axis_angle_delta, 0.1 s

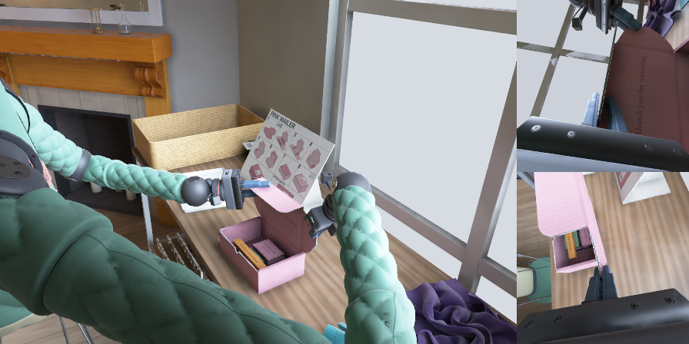R 730 -118 173, 1 54 -84, 100 -1 0, 2. L 701 81 217, 81 -57 10, 13 0 -99, 15. Base. Camera 157 -824 796, 44 78 -45, 87 -50 0

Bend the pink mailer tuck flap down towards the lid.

right position: 0.0 0.0 0.0; rotation: -0.10 0.99 0.02 0.3; gripper: 0.0
left position: 0.1 0.0 -0.5; rotation: -0.10 -0.99 0.04 8.3; gripper: 1.4
base: 0.0 0.0 0.0
